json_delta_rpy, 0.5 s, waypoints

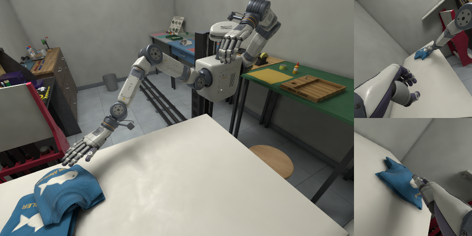R 270 -902 836, 14 -41 -90, 35 -83 43, 30, tips 57 103 74, 27 143 97, 4 154 102, -18 145 98, -40 123 85. L 370 -306 1143, 5 -25 -97, -13 96 -25, 22, tips 15 -28 124, 21 -66 125, 4 -65 125, -13 -67 121, -28 -68 109. Base. Camera 853 -847 1362, -70 42 -58, 54 84 -5

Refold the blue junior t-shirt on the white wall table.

{"right": {"position": {"x": 2.4, "y": 12.1, "z": -53.3}, "rotation": {"roll": 0.5, "pitch": 0.4, "yaw": 0.1}, "grip": 0.31, "thumb": {"thumb_x": -1.0, "thumb_y": 0.1, "thumb_z": 0.3}, "index": {"index_x": -0.3, "index_y": -0.7, "index_z": 0.3}, "middle": {"middle_x": -0.1, "middle_y": 0.0, "middle_z": 0.1}, "ring": {"ring_x": 0.3, "ring_y": -0.2, "ring_z": 0.2}, "little": {"little_x": -0.1, "little_y": -0.8, "little_z": 0.6}}, "left": {"position": {"x": 0.1, "y": 0.0, "z": 0.0}, "grip": 0.24, "thumb": {"thumb_x": 0.1, "thumb_y": 0.6, "thumb_z": 0.2}, "index": {"index_x": 0.0, "index_y": -0.6, "index_z": 0.4}, "middle": {"middle_x": 0.0, "middle_y": -0.1, "middle_z": 0.0}, "ring": {"ring_x": 0.0, "ring_y": -0.1, "ring_z": 0.0}, "little": {"little_x": 0.1, "little_y": 0.5, "little_z": -0.1}}, "base": {"forward": 0.1, "left": 0.0, "turn_left": 0.0}}
